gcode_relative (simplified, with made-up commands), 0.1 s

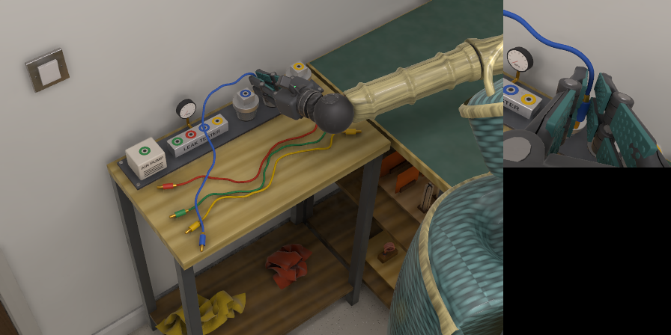R 788 165 170, 87 42 -26, 47 -87 15, 12. Camera -449 558 1389, 62 -18 -76, -31 -95 -2

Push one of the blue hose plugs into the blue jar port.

G91 G1 X8.2 Y2.5 Z-4.5 A2.7 B-2.1 C-1.9 S0.4
